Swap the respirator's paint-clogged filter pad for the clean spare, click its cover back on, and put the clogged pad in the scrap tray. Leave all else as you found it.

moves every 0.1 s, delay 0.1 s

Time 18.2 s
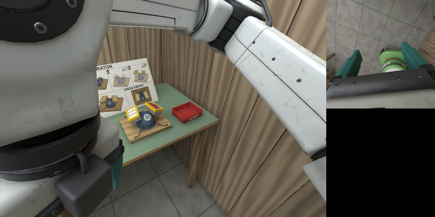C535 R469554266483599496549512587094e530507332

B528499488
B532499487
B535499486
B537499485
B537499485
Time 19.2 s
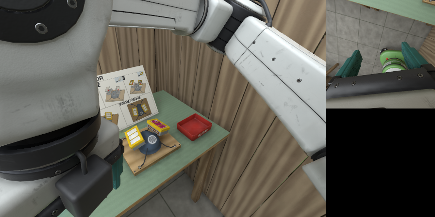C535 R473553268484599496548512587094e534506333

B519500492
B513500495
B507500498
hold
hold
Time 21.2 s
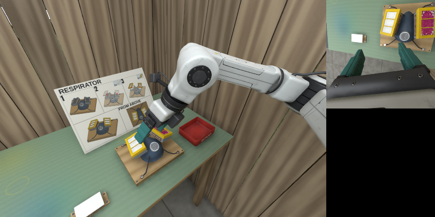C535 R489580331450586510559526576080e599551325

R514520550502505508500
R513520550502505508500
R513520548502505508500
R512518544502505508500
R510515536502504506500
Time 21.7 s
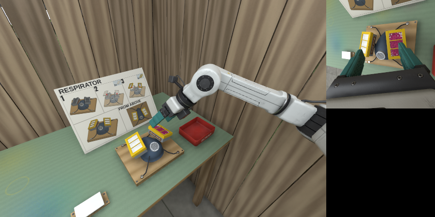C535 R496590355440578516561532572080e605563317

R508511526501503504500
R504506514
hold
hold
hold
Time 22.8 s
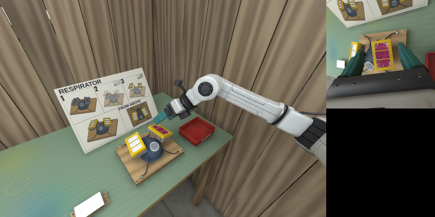C535 R498597364436574521563534570074e606571314

R492524495500501500500
R496517496
R498510496
R499506498
hold
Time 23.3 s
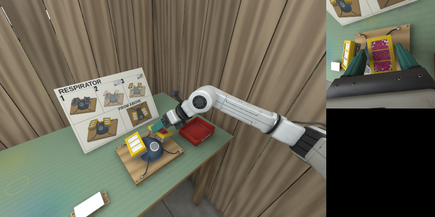C535 R495606362437574522564534569070e604577312

hold
R500500500500500500460
R500500500500500500460
R500500500500500500460
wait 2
R500499499500500500460
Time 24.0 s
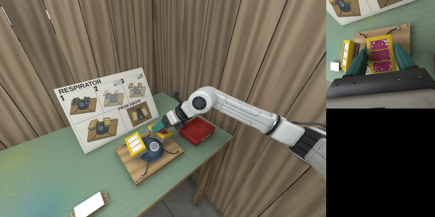C535 R494607362437574521564534569060e603578311

R500499500500500500490
R500499500500500500490
R500499500500500500490
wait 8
R501495501
R502491503
R505483506
R506482510501500499500
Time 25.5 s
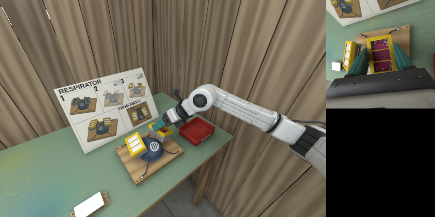C535 R495604363437574521564534569059e604577312

R509486526503500497500
R512495543505499496500
R512504552506499496500
R512511554506500495500
R511517553507500495500
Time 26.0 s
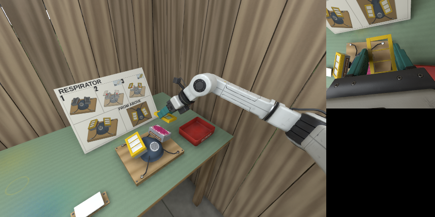C535 R501602385442577526565524572059e599569319

R511519553507500495500
R510522552507500495500
R510524551507500494500
R510527549507500494500
R509529547506500495500
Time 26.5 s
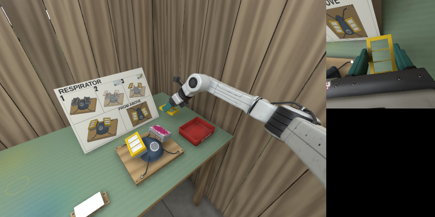C535 R506613410448579534565511575059e590569325

R507531541506500495500
R506532532506500496500
R504528518504500497500
R502522506502501498512
R500512500
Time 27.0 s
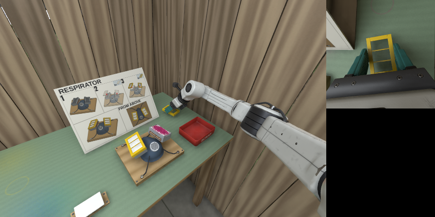C535 R509628426453579539565501576059e574571329

hold
R500500500
hold
hold
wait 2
R500487499500500500492
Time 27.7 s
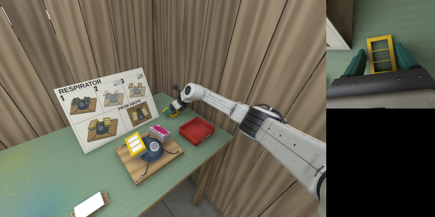C535 R509630426454579540566500575071e573573329

R499474496499500501500
R497466484497500503500
R495466470495500504500
R494467461494500504500
R493472456493500504500
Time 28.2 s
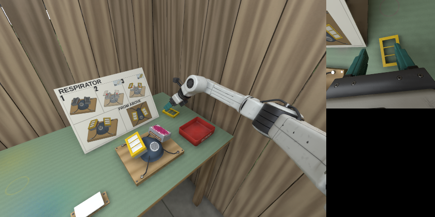C535 R507614415451579536566507575063e585568327

R492475454493500505500
R491477453493500505500
R491480452493500504500
R491481451493500504500e519504487
R492483450494500505500
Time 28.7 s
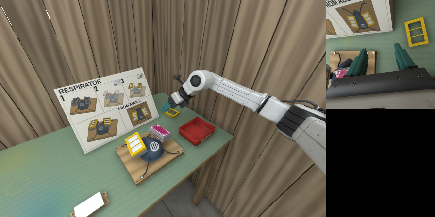C535 R503603393445579529566519573063e596566322

R491485450494500505500
R491489451493500504500
R492493455494499504500
R494498464495499503500
R495502473496500502500
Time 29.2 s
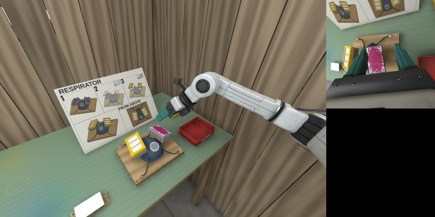C535 R499597368439577521564531570063e604569316

R496503485
R499501495499500501500
hold
hold
R496503502500500500492
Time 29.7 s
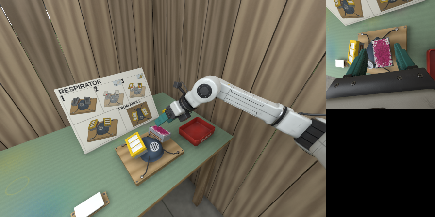C535 R498598363438576519564534569063e605572313

R493507503
R493510501
R496510498
R497511497
R497511497
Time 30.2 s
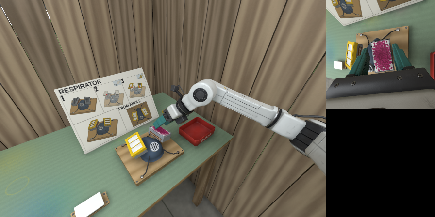C535 R495603363438576519564534569055e603574314

R498509498
R499506498
hold
hold
R500499500500499500489
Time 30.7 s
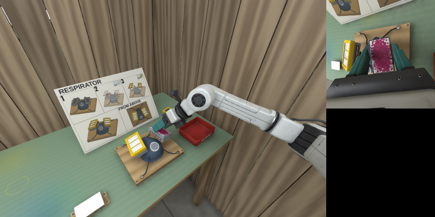C535 R495606362438576519564534569055e603576313

hold
hold
R500500500
hold
hold
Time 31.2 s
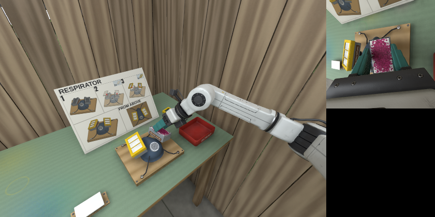C535 R495606362438576519563534570047e603576313

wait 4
R500501500
hold
hold
R503491503500501499500
R509482507501503498500
R525482515503507495500
R540488523505511493500
R548497525506512492500
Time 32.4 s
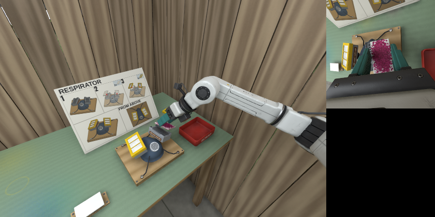C535 R502600367443578526570529566047e605571314

R550505525506513491500
R551512525506513491500
R550515524506513491500
R547517522506513492500
R543518520506512492500
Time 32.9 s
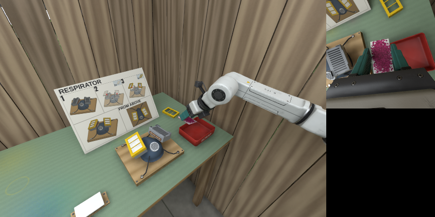C535 R529605380464582545587510549047e616565307

R534518515504510493500
R523515510503507495500
R511509505
R504503502501501499500
R500500500
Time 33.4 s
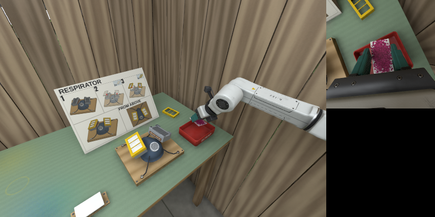C535 R542612386478581554593500538047e619566303

hold
R499501499
R499510494
R499520490
R499529492
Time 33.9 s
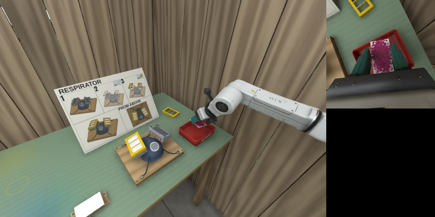C535 R541617384478581554593500538047e619569301

R500533497
R500529499
R500521500500500500513
R500511500
hold
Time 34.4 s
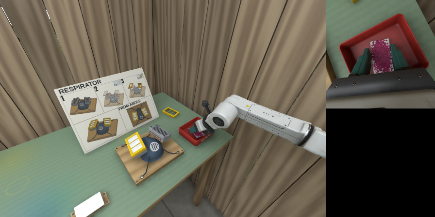C535 R541629383478581554593500537047e618575299

hold
hold
hold
hold
hold
R500486500
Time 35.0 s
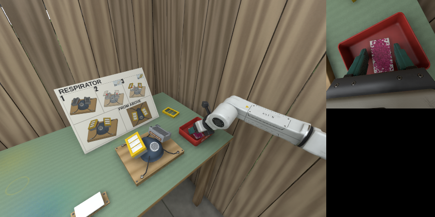C535 R541630383478581554593500537060e618576298

R500471499500499500506
R498459496500495500500
R495455491500489500500
R490457480500484500500
R485464469499482500500e512483494
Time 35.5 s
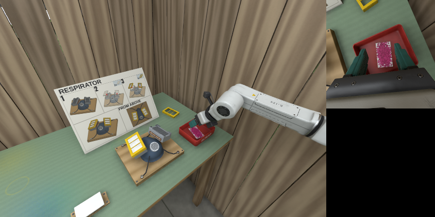C535 R540612380472581552588500547066e622565299

R480472461499482500500
R475479458500481500500
R472486456500481501500
R470490456499481501500
R468494457499481500500
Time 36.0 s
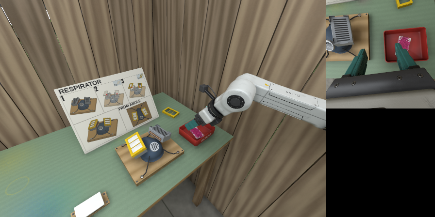C535 R529600361458581541569499572066e625561297

R466497458500481500500
R465499459500481500500
R463500460499481500500
R462502462499481500500
R461503463500481500500
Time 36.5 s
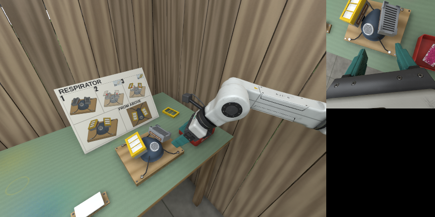C535 R511598339447582524540500591066e621560304

R460504465500482500500
R459506467500481500500
R459507469499481500500
R458508470500481500500
R457509471500482500500
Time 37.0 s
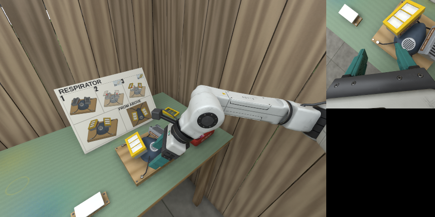C535 R487602319443582502503500600066e600563321

R457509473500482500500
R456510475500481501500e451512518
R456511477500481501500
R456512479500482500500
R456513480500482500500
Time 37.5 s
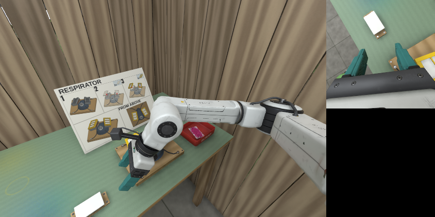C535 R465607307445582484472500596066e579566330

R457515481500482500500
R461515484500483500500
R469514487500487501500
R478512490500490501500
R489507494
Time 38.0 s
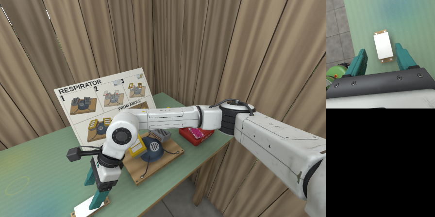C535 R444615298453582468444500583066e553570333

hold
hold
R500500500500500500500
R500500500
R498504499500500500492
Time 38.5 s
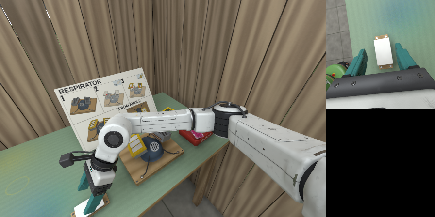C535 R441616296454582465440500580066e549571332

R493511498
R491516497
R495515498
R499512500
R500512500
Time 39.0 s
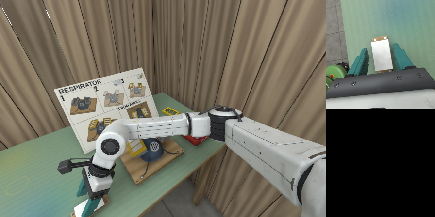C535 R438623295454582465440500580058e546574331

R500511500
R501507500
R501503500
R500501500
hold
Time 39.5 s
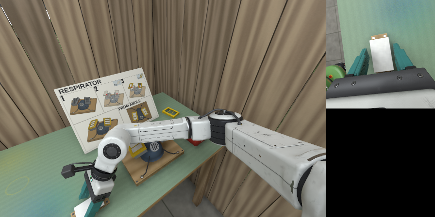C535 R438627295454582465440500580058e547576330

hold
R500500500500499500485
hold
R500499500500500500500
hold
hold
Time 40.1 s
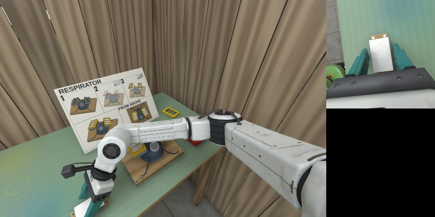C535 R438627295455582465439500579053e546576330

hold
hold
hold
R501489500500502500500
R502476502499505500500
R506466508497510500500
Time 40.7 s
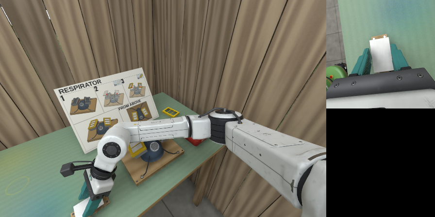C535 R439624295454582466441500581047e547575330

R511462515495515500500
R517463522495518500500e529489504
R522468526495518500500e534491502
R525473530495517500500
R526477532495517500500
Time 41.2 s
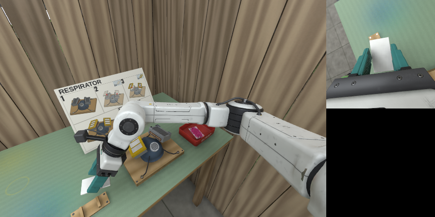C535 R447606306445579474467507594047e559569333

R527480533495518500500
R528482534495518500500
R529485535495518500500
R530487535495518500500
R530489535495517500500
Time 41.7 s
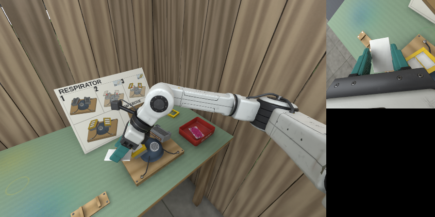C535 R464595326437577488503517598047e582564330

R530491536496517500500
R530493536496518500500
R531493536495518500500
R532496537495518500500
R532499537495518500500e521503487
